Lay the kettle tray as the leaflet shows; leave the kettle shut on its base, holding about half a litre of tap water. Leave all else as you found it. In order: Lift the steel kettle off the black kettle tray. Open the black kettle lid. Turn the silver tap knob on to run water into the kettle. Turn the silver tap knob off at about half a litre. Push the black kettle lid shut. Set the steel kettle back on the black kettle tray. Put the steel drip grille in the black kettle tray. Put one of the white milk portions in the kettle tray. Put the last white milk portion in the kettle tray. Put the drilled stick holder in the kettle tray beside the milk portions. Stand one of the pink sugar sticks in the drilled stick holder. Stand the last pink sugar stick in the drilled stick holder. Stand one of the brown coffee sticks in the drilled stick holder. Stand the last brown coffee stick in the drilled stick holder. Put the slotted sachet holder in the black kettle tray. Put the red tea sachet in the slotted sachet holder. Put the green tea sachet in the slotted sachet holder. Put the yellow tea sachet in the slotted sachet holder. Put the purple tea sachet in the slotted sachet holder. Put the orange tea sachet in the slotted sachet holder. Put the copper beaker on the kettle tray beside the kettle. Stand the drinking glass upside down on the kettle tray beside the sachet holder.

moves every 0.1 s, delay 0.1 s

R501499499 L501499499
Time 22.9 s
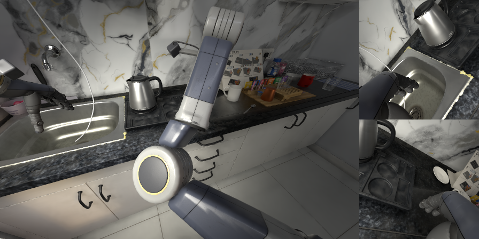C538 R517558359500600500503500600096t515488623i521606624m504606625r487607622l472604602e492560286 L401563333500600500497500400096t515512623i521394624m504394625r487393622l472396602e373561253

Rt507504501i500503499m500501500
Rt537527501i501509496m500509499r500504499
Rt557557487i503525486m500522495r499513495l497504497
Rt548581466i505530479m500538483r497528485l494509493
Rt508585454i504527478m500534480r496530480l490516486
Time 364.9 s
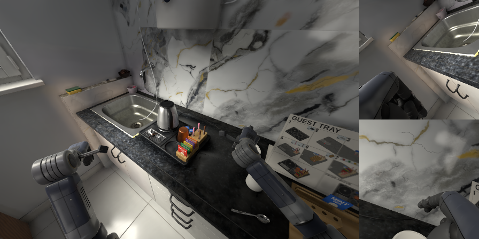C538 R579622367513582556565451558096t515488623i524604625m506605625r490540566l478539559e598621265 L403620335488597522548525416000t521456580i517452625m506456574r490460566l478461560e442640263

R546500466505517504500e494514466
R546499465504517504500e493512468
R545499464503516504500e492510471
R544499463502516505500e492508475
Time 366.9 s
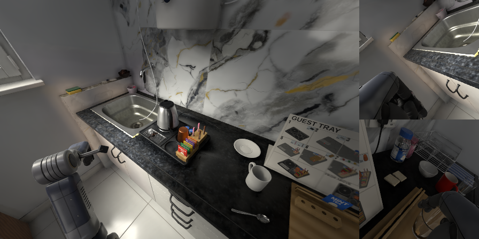C538 R668621277513599512590493457096t515488623i524604625m506605625r490540566l478539559e601623234 L402620336488597522548525416000t521456580i517452625m506456574r490460566l478461560e442640264

R535500456493514509500
R533505459494513508500
R520515473496508505500
R507522489498503501500
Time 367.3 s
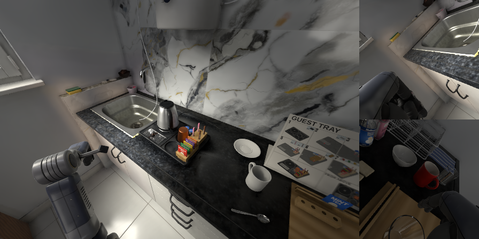C538 R682622259500600501580501440096t515488623i524604625m506605625r490540566l478539559e609615234 L402620336488597522548525416000t521456580i517452625m506456574r490460566l478461560e442640264

R500516497
hold
hold
R499500500500500500500
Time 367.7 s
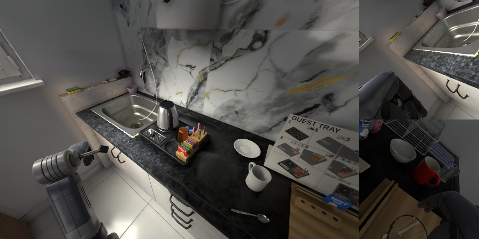C538 R683628258500600500580500439096t515488623i524604625m506605625r490540566l478539559e607617234 L402621336488597521548525416000t521456580i517452625m506456574r490460566l478461560e442640264

hold
hold
Lt500500508i499491502m500500504
Lt498509530i500472505m499495523
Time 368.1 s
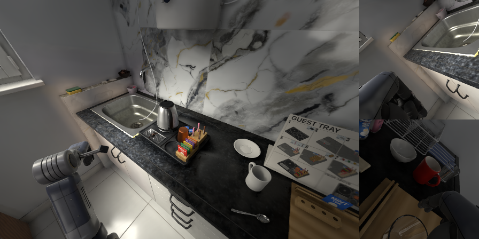C538 R683628258500600500580500439096t515488623i524604625m506605625r490540566l478539559e607617234 L402620336488597522548525416000t521456580i517452625m506456575r490460566l478461560e442640264

Lt496533542i502458503m499471544
Lt495551532i504457498m501446543l501500500
Lt497544513i503474496m502450524
Lt499526500i503484496m501466506
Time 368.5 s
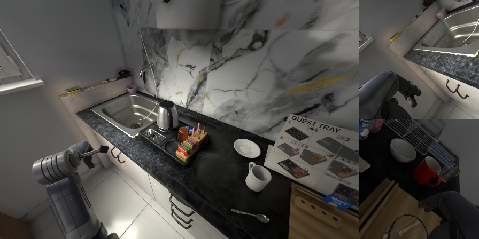C538 R683628258500600500580500439096t515488623i524604625m506605625r490540566l478539559e607617234 L402620336488597522548525416070t516495625i519404627m506417624r490460566l478461560e442640264

Lt500510498i504492498m500485500
Lm500493499
R499501499t500509501i500496500m500495500
R497513499i500496500m500494500
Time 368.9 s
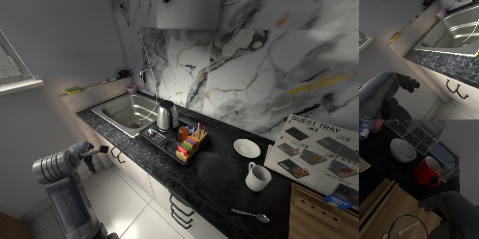C538 R683628258500600500580500439096t515489623i524603625m506605625r490540566l478539559e607617234 L402620336488597522548525416096t515512623i523394624m506394625r490460566l478461560e442640264

R495525500t500508501i500497500m500494500
R496525500t500506500m500494500e486515506
R498518499t500506500i500505498m500494500
R498511500t500501500i500507498m500494500
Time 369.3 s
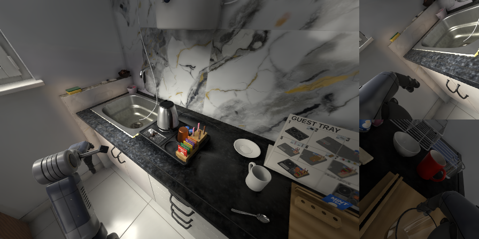C538 R682637258500600500580500439083t515499624i524598627m506596625r490540566l478539559e603622235 L402620336488597522548525416096t515512623i524394624m507394625r490460566l478461560e442640264

Rm500494500
Rm500495500
Rm500495500
Rm500499500
Rt500511501i500497501m500497500l501500499
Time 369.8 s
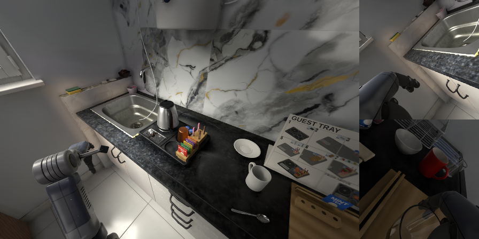C538 R681639259500600500580500439083t515498624i524603625m506589625r490540566l478539559e602623235 L402620336488597521548525416096t515512623i524394624m507394625r490460566l478461560e442640264

Rt501520501i500492502m500493500r500500497l501500497
Rt501526500i499488503m500488499
Rt501522499m500487498r500500497l501500497
Rt501522499i499489502m500485498r500500497l501501498
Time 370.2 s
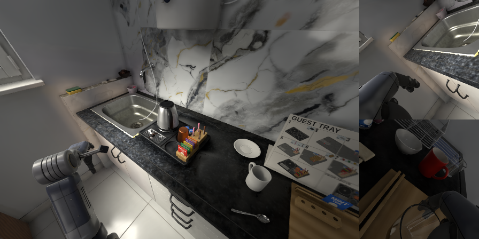C538 R681639259500600500580500439076t515504624i524601626m506589625r490540563l479539556e602623235 L403621336488597522548525416096t515512623i524394624m507394625r490460566l478461560e442640264

Rl501501498
R499498499r500500497l500500498
R499493499
R500487499t501523499i500494501r500501497l500500498
R500488499
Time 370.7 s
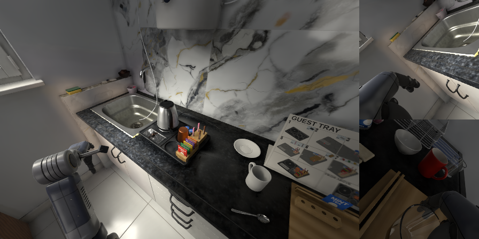C538 R681638259500600500580500439074t515504624i523597627m506589625r490540559l479539554e602623235 L402620336488597521548525416096t515512623i524394624m507394625r490460566l478461560e442640264

hold
R498498499t500522499r500501499l500501499
hold
hold
Rr499501499l500501499e504495491
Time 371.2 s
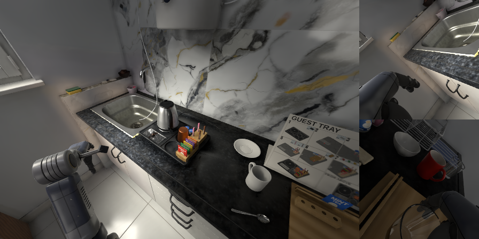C538 R681636259500600500580500439073t515505624i524597626m506589625r490541557l478541552e603622235 L402620336488597522548525416096t515512623i524394624m507394625r490460566l478461560e442640264

Re508489482
Re509486479
Re509485480
Re510484480
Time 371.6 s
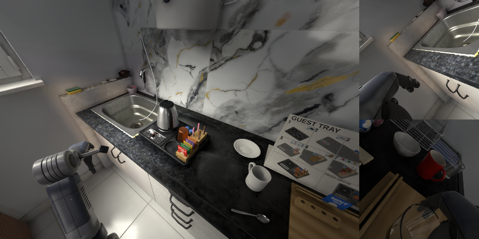C538 R681636259500600500580500439073t515505624i524597626m506589625r490542556l478542551e605618229 L402621336488597522548525416096t515512623i524394624m507394625r490460566l478461560e442640264

Re510482480
Re510480481
R499498499500500500500e509480484
Re505487491
